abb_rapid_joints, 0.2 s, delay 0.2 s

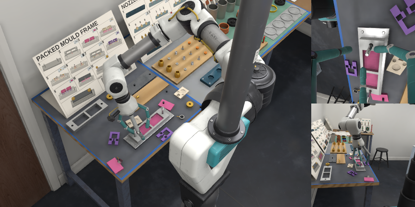R joints 85 29 -120 90 -85 73 -90, 399 -126 850, -28 -15 -95, 84 -52 -16, 54, tips 0 -34 199, 29 17 199, -29 17 199. Torso joints 468. Base. Camera -283 517 2182, 43 -46 -78, -72 -69 1
MoveAbsJ [85.2,29.3,-120.1,89.8,-84.7,73.2,-90.4], vmax, fine, tool0;
g_MoveTo 54.3;
Set_thumb [0.0,-33.6,199.1];
Set_index [29.2,16.6,199.4];
Set_middle [-28.9,16.7,199.0];
Set_torso [467.9];
Set_base [0.0,0.0,0.0];

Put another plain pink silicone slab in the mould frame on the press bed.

MoveAbsJ [85.2,29.9,-120.2,90.0,-84.9,73.1,-90.8], vmax, fine, tool0;
g_MoveTo 53.9;
Set_thumb [0.0,-33.3,198.9];
Set_index [29.1,16.6,199.4];
Set_middle [-28.6,16.8,199.0];
Set_base [0.1,0.1,0.0];
